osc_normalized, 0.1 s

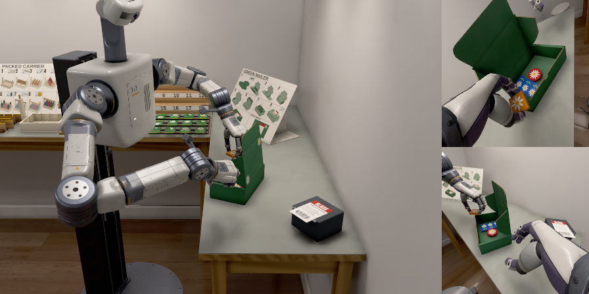R 440 -84 945, -28 49 -82, 74 66 14, 43, tips 15 18 124, 24 76 125, 7 76 125, -10 40 67, -22 39 59. L 391 237 899, 0 0 -100, -86 52 0, 40, tips 15 -18 124, 24 -73 125, 6 -73 125, -10 -43 56, -22 -42 51. Base. Camera 823 -1222 1594, -29 87 -40, 95 31 0

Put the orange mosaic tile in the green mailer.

[0.000, 0.000, 0.000, 0.000, 0.000, 0.000, 0.09, 0.000, 0.000, 0.000, 0.000, 0.000, 0.000, 0.000, 0.000, 0.000, 0.000, 0.000, 0.000, 0.000, 0.000, 0.000, 0.011, -0.139, -0.002, 0.005, 0.003, 0.092, 0.46, 0.000, 0.000, 0.000, 0.000, 0.000, 0.000, 0.000, 0.000, 0.000, 0.000, 0.000, 0.000, 0.000, 0.000, 0.000, 0.000, 0.000, 0.000]
